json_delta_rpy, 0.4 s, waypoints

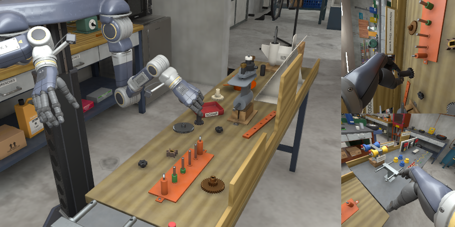R 443 -220 325, 41 23 -88, 64 -77 9, 96, tips 15 -12 123, 21 106 124, 4 106 125, -13 107 122, -28 104 102. L 471 288 156, 19 59 -79, -95 31 0, 7, tips 15 -31 124, 15 -60 125, 7 -45 63, -10 -43 56, -22 -42 51. Base. Camera 1270 -584 735, -66 60 -44, 68 73 -2

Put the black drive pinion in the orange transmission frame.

{"right": {"position": {"x": -0.3, "y": 0.0, "z": 0.1}, "thumb": {"thumb_x": -0.1, "thumb_y": 0.1, "thumb_z": 0.0}, "index": {"index_x": 0.0, "index_y": -0.1, "index_z": 0.0}, "ring": {"ring_x": 0.0, "ring_y": -0.1, "ring_z": 0.0}}, "left": {"position": {"x": 50.7, "y": -71.6, "z": 0.6}, "rotation": {"roll": -0.3, "pitch": -0.1, "yaw": 3.1}, "grip": 0.00, "thumb": {"thumb_x": 0.9, "thumb_y": -14.7, "thumb_z": -4.6}, "index": {"index_x": 1.9, "index_y": 14.6, "index_z": -4.7}, "middle": {"middle_x": 0.0, "middle_y": 0.0, "middle_z": -0.1}, "ring": {"ring_x": -0.1, "ring_y": 0.4, "ring_z": 0.2}, "little": {"little_x": 0.4, "little_y": 0.0, "little_z": -0.1}}, "base": {"forward": -0.1, "left": -0.1, "turn_left": 0.0}}
